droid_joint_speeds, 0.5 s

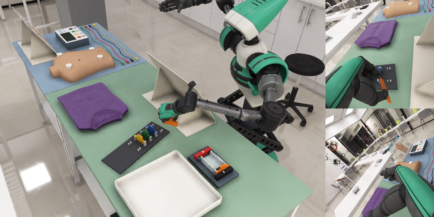R joints 32 111 28 133 76 -53 142, 478 -196 451, 70 67 -24, 69 -72 2, 96, tips 15 -12 123, 21 106 124, 4 106 125, -13 107 122, -28 104 102. L joints 95 72 -71 89 112 -67 -7, 566 306 130, -16 -31 -94, -88 47 -1, 15, tips 15 -24 125, 16 -64 126, 7 -45 63, -10 -43 56, -22 -42 51. Torso joints 162. Base. Camera 765 1298 987, -13 -77 -62, -99 16 1

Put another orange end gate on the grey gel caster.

[0.00, 0.00, 0.00, 0.00, 0.00, 0.00, 0.00, 0.00, 0.000, 0.000, 0.000, 0.000, 0.000, 0.000, 0.000, 0.000, 0.000, 0.000, 0.000, 0.000, 0.000, 0.000, 0.000, -0.10, 0.86, 0.03, 0.68, -0.31, 0.33, 0.85, 1.00, 0.000, 0.000, 0.000, 0.000, 0.000, 0.000, 0.000, 0.000, 0.000, 0.000, 0.000, 0.000, 0.000, 0.000, 0.000, 0.000, 0.000, 0.000, 0.000]
